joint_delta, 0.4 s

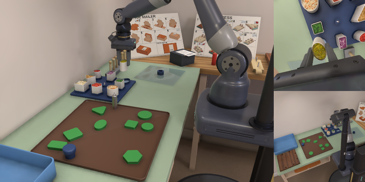R joints 11 40 76 1 64 77, 555 -92 134, 0 1 -100, 100 3 0, 36. Torso joints 527. Base. Camera 112 972 537, 30 -85 -44, -94 -33 0

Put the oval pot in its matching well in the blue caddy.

R535550486496462475487 B500500500
